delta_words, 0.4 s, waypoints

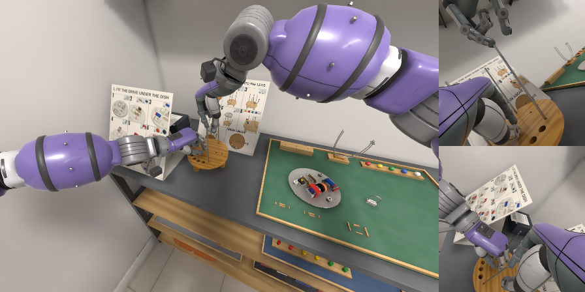R -27 212 351, 2 100 -3, -63 3 78, 7, tips 15 31 124, 16 61 124, 7 44 74, -10 40 66. L -64 345 404, 45 81 38, -62 58 -52, 0, tips 15 -39 124, 16 -56 125, 6 -43 74, -10 -40 66. Base. Head 0 39. Camera 426, 0 63 78, 100 0 0

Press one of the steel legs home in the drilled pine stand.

R right 1 down 13 tipaway 0 open 1t500500500i499503502m500500500r500500500 L left 1 down 9 tipnear 1 open 17t500521503i500500500m500500500r500500500 E500500
